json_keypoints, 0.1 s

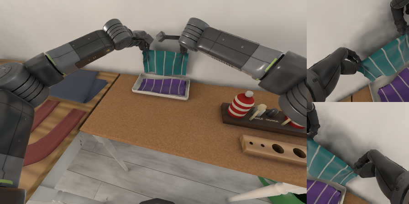R 763 0 188, 44 0 -90, 90 1 44, 0, tips 13 39 125, 25 47 125, 5 50 126, -10 43 56, -22 42 51. L 761 188 181, 43 -6 -90, -89 11 -43, 0, tips 20 -54 120, 23 -66 125, 6 -52 123, -10 -43 56, -22 -42 51. Base. Head 12 36. Camera 184 19 453, 66 16 -73, 20 -98 -4
{"right": {"points": [710.3, -0.3, 295.5, 753.7, -0.1, 183.2, 771.6, 0.0, 191.9], "thumb": [13.3, 39.3, 125.1], "index": [25.2, 46.8, 124.6], "middle": [5.5, 50.1, 126.3], "ring": [-9.9, 42.7, 56.1], "little": [-21.6, 41.8, 51.2]}, "left": {"points": [709.4, 195.0, 289.4, 752.1, 189.1, 177.0, 770.0, 186.8, 185.6], "thumb": [19.7, -54.0, 119.8], "index": [23.5, -65.9, 125.1], "middle": [5.9, -52.2, 123.3], "ring": [-10.0, -43.0, 55.9], "little": [-21.8, -41.6, 51.0]}, "base": [0.0, 0.0, 0.000], "head": [0.202, 0.621]}

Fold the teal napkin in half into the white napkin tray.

{"right": {"points": [712.5, -0.1, 286.9, 756.3, 0.3, 174.8, 774.2, 0.4, 183.5], "thumb": [18.3, 71.1, 110.1], "index": [18.6, 33.8, 118.2], "middle": [4.8, 33.7, 116.5], "ring": [-10.0, 42.9, 55.9], "little": [-21.2, 41.5, 51.4]}, "left": {"points": [711.6, 195.2, 279.7, 754.7, 189.3, 167.4, 772.5, 187.0, 176.1], "thumb": [18.5, -68.6, 111.7], "index": [22.2, -53.8, 121.1], "middle": [5.3, -43.2, 118.1], "ring": [-10.1, -43.2, 55.7], "little": [-21.2, -40.9, 51.2]}, "base": [0.1, -0.1, 0.000], "head": [0.200, 0.620]}
